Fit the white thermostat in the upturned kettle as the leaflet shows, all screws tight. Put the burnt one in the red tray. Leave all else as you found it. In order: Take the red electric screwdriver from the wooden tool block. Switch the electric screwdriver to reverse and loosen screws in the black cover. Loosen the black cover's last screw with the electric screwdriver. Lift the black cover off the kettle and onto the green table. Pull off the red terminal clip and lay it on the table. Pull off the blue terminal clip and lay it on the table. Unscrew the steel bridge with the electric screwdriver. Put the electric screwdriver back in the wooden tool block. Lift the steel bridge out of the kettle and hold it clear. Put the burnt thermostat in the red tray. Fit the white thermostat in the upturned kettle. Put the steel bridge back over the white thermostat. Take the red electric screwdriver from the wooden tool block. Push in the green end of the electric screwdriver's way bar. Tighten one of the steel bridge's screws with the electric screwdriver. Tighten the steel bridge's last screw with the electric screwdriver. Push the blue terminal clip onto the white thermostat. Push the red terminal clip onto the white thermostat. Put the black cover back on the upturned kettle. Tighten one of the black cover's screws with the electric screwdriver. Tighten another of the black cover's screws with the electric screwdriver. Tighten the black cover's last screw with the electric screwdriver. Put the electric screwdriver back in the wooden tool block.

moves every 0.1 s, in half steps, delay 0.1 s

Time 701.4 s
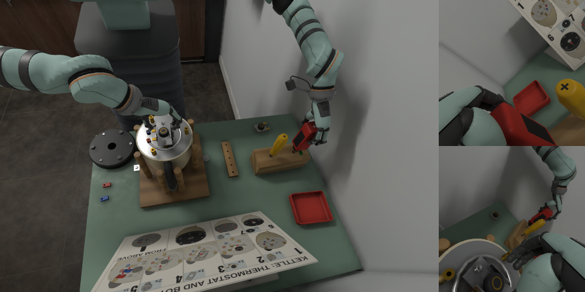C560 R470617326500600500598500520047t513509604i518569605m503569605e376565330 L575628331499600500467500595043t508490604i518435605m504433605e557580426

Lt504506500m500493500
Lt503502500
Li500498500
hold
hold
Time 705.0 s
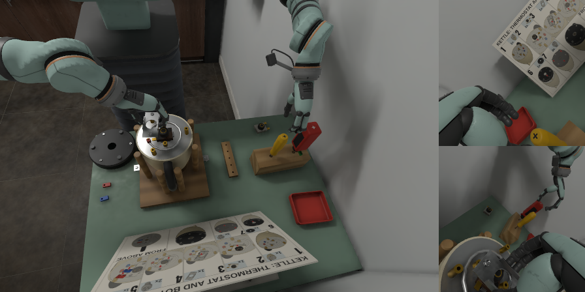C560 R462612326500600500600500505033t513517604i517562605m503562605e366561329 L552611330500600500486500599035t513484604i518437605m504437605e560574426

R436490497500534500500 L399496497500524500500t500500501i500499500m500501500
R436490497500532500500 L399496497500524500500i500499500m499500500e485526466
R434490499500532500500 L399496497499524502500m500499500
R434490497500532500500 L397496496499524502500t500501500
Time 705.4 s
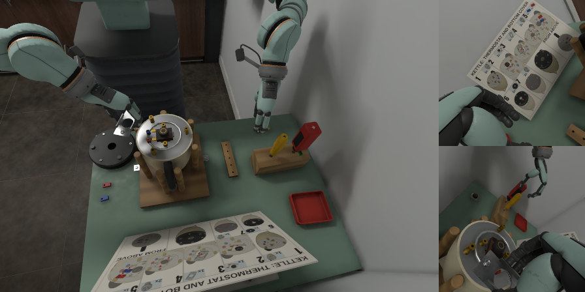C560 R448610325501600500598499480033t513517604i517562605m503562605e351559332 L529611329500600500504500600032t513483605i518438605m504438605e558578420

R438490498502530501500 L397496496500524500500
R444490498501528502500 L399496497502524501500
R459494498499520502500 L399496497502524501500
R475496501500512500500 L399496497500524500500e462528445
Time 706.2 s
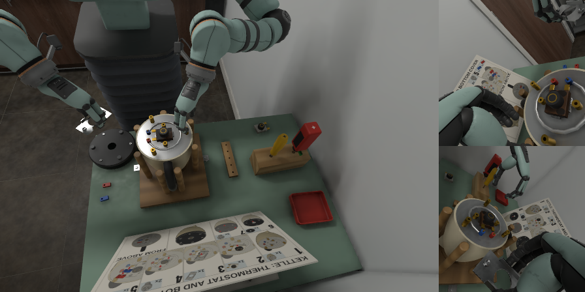C560 R431608324501600500588500452033t513517604i517562605m503562605e336556338 L484611326501600500541500591034t513484605i518438605m504437605e544587397

L437522500499514502500
L472534502499506502500
L493524504
hold
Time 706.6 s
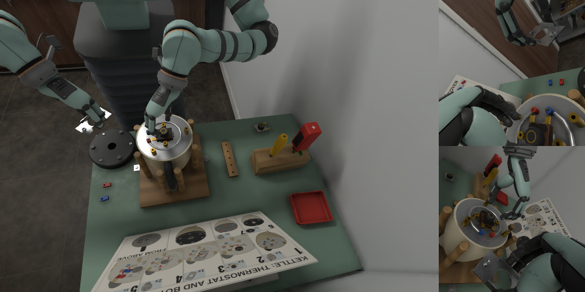C560 R431608323501600500588500452033t513517604i517562605m503562605e336556338 L470616325501600500551499586034t513484605i518438605m504437605e536592391

L501500502
L499498502
hold
hold
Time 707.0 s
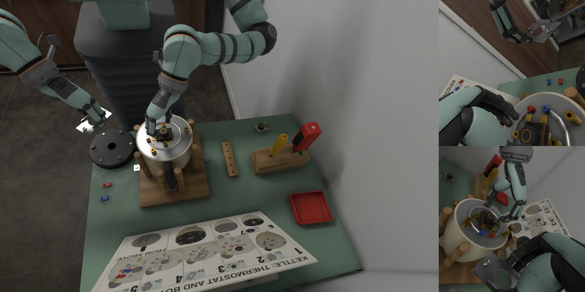C560 R431608324500600500588500452033t513517604i517562605m503562605e336556338 L470617326500600500551500586034t513484605i518438605m504437605e536592391

R501498502 L501498502
hold
hold
L502496501
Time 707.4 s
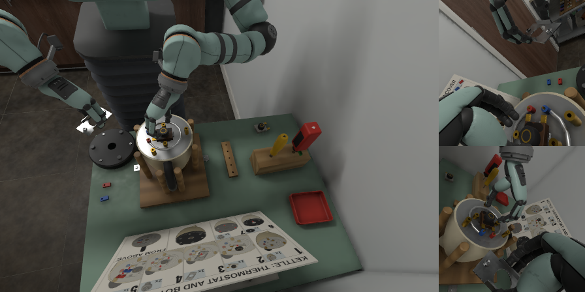C560 R431608324500600500588500452033t513517604i517562605m503562605e337557338 L470617326500600500551500586034t513484605i518438605m504437605e536592391

hold
Rt500520495 L499498502
L499504502
L499514502500502500500
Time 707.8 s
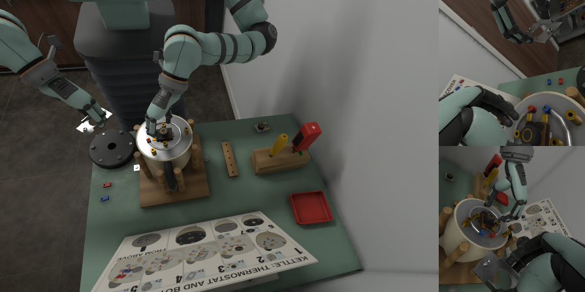C560 R431608323500600500588500452033t513517604i517562605m503562605e337557338 L470617326500600500551500586034t513484605i518438605m504437605e536592391

L499520504e490516512
L499522504
L499516502
L499506502
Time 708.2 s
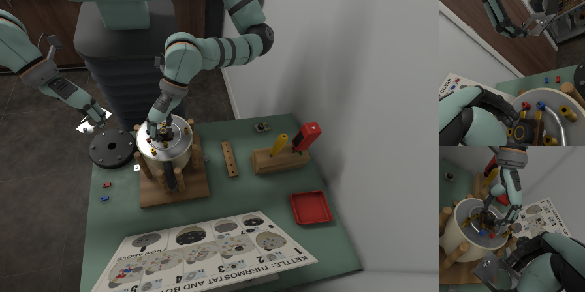C560 R431608323500600500588500452033t512517604i517562605m503562605e337557338 L470622326500600500551500586034t513484605i518438605m504437605e535595393

hold
hold
Lt500494500i500505500m500505500
hold
Lt500494500i500505500m500505500
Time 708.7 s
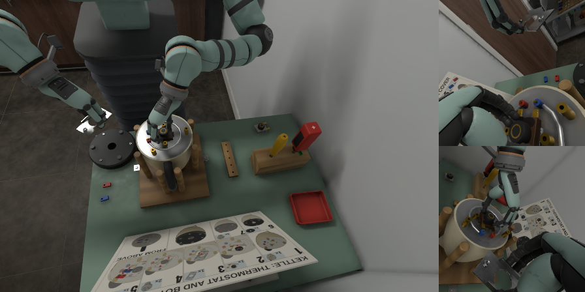C560 R431608323500600500588500452033t512517604i517562605m503562605e337557338 L470623326500600500551500586032t513483605i518438605m504438605e535595394

Lt500495500i500505500m500505500
Lt500500499i500506500m500505500
Li500501500m500505500
Lt500495499i500503499m500501499
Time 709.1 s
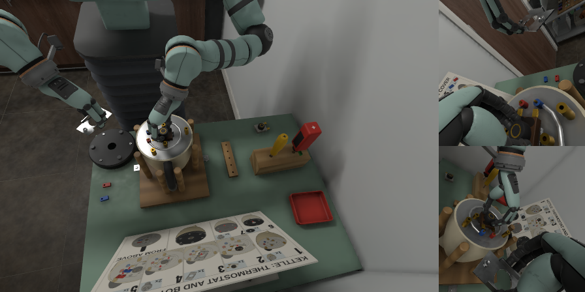C560 R431608324500600500588500452033t512517604i517562605m503562605e337557338 L470623326500600500551500586023t513479605i518444606m504444606e535595394

Lt501487498i499505498m500501499
Rt502520495 Lt501482496i499509497m500502498
Li499510497m500504498
Lm500505498
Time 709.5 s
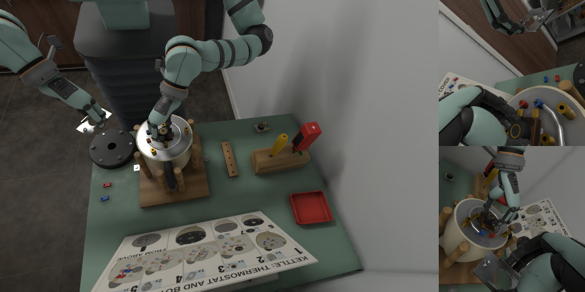C560 R431608323500600500588500452033t512517604i517562605m503562605e337557338 L470623326500600500551500586021t513478605i518444605m504445605e535595394

Li500511497
hold
Lt501484496
Lt502484495
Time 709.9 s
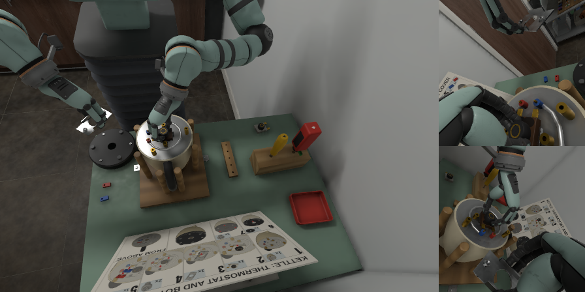C560 R431608324500600500588500452033t512517604i517562605m503562605e337557338 L470623326500600500551500586020t513478605i518444605m503445605e535595394

L499492502t502483495i499511497
L499484502
L499474502
L499464502
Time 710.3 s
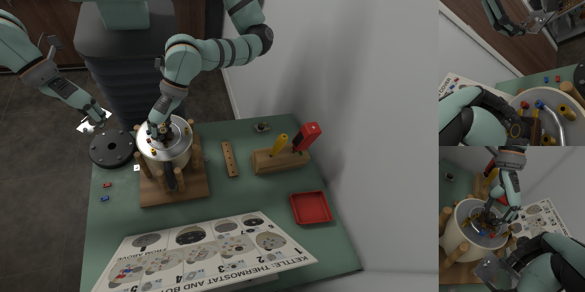C560 R431608324500600500588500452033t512517604i517562605m503562605e337557338 L470621326500600500551500586020t513477605i518444605m503445605e535595393

L499458502
L501452502
L501458502
L499470502
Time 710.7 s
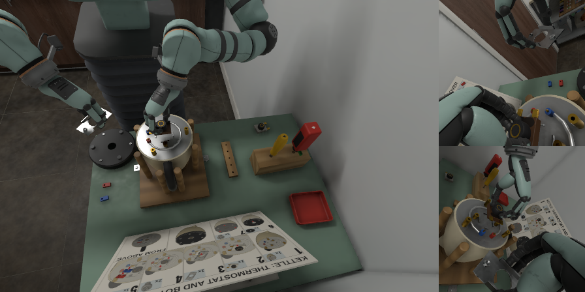C560 R431608323500600500588500452033t512517604i517562605m503562605e337557338 L470613326500600500551500586020t513477605i518444606m503445605e537591390

L499482502
hold
hold
Rt503520495
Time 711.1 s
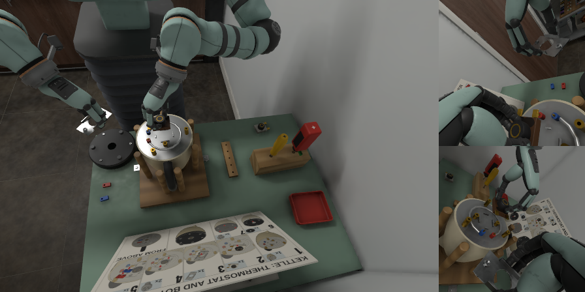C560 R431608323500600500588500452033t512517604i517562605m503562605e337557338 L470609326500600500551500586020t513477605i518444606m503445605e537589388

hold
Le512480493
Le535440479
L498496501e547408470
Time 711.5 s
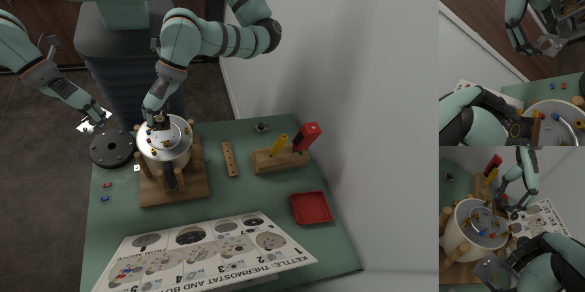C560 R431608324500600500588500452033t513517604i517562605m503562605e337557338 L470609326500600500551500586020t513477605i518444606m503445605e539587387

Le541398468
Le530398469
Le519400470
R499496502 Le511402472
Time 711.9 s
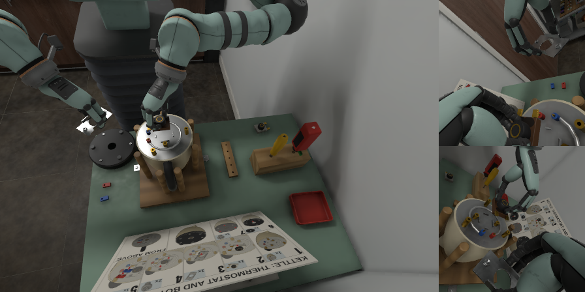C560 R431608323500600500588500452033t513517604i517562605m503562605e337557338 L469609325501600500551500586020t513477605i518444606m503445605e547566380

Le500404473
L501496502e491408474
Le484418476
hold
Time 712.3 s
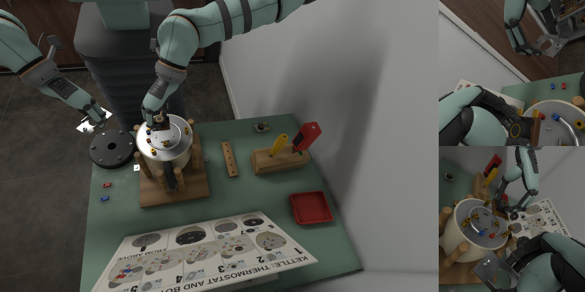C560 R431608323500600500588500452033t513517604i517562605m503562605e337557338 L470609325500600500551500586020t513477605i518444606m503445605e547545374

Le493484494
hold
hold
Rt500520495i500486497
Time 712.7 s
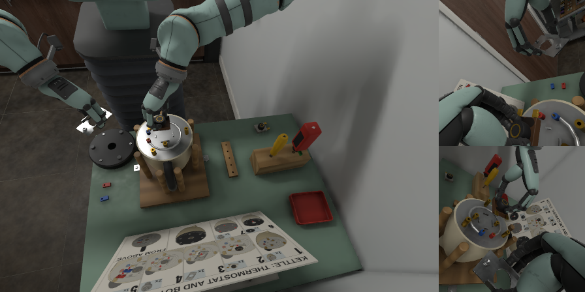C560 R431608323500600500588500452033t513517604i517562605m503562605e337556338 L470609325500600500551500586020t513477605i518444606m503445605e546538373

L499496502
R499496502
Re501506498 L499496502e502502501
R499496502
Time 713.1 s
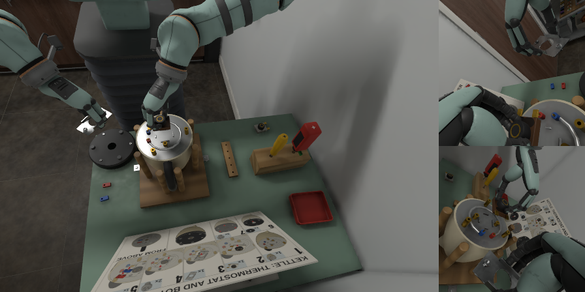C560 R431608323500600500588500452033t512517604i518562605m503562605e337557338 L470609325500600500551500586020t513477605i518444606m503445605e546538373

Re501508496 L499496502e502504501
Re500506494 Le502504501
Re500508492 Le504508501
Re500508492 L499494502e504506501
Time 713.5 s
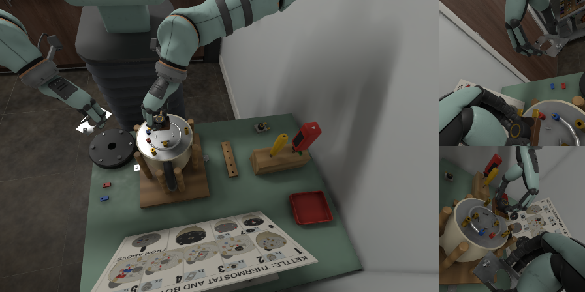C560 R431608323500600500588500452033t512517604i518561605m503562605e336558337 L470609325500600500551500586020t513477605i518444606m503445605e546540373

R499494502e500510492 Le504508501
Re501510490 Le504510501
Re501512490 Le504510501
Re501512490 Le504510501
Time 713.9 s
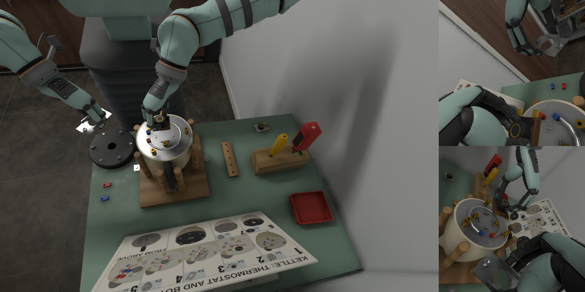C560 R431608323500600500588500452033t512517604i518561605m503562605e336560335 L470609325500600500551500586020t513477605i518444606m503445605e547542373

R499494502e501512490 L499494502e504512501
Re502514488 Le504514501
Re502514488 Le504514501
Re502514488 Le504516501
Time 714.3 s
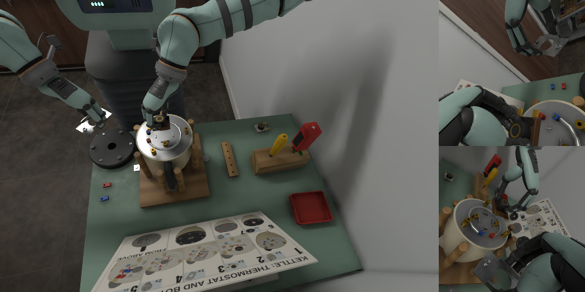C560 R431608323500600500588500452033t512517604i518561605m503562605e336563333 L470609325500600500551500586020t513477605i518444606m503445605e548544373

Re503514489 Le504518501
Re503514489 Le504518501
Rt502520495e503516489 Le504518501
Re503516489 Le504518499
